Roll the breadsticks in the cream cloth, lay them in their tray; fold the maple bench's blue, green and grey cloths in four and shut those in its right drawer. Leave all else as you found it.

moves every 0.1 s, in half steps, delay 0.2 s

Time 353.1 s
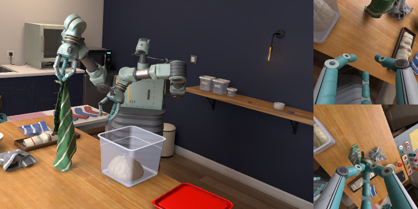C514 R403565594484595473403491524000t500491646i504503643m494506645e395533674 L445623646464586463413455481050t500533647i529483647m471483647e531556646

R504466555508504501500e500488517 L487484499483500515500
R505468553508504501500 L488484497485500516500t500501500i501499500m499500500
R503472551508504501500 L490486498485500516500
R504474545 L492486499488500515500t500501500i501500500m499500500
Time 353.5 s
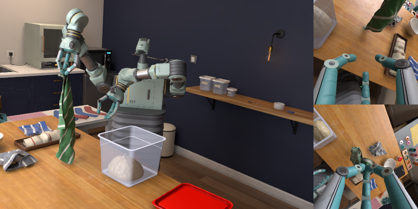C514 R403560602483596478404489525000t500491646i504503643m494506645e394530678 L443620645457579456417447486053t500534647i530483647m470483647e531555646

R502478538506502502500 L494490500489500513500
R501484530 L494490500492500510500i501500500
R501490520504502501500 L497494501493500506500
hold
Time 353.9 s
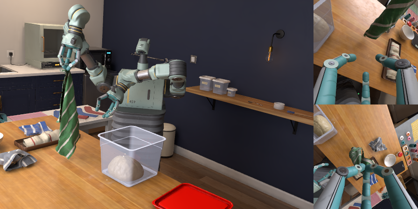C514 R403557608482597481404487526000t500491646i504503643m494506645e394528681 L441619644452572451421440489054t500535647i530483647m470483647e531556646

L501496503
hold
hold
hold
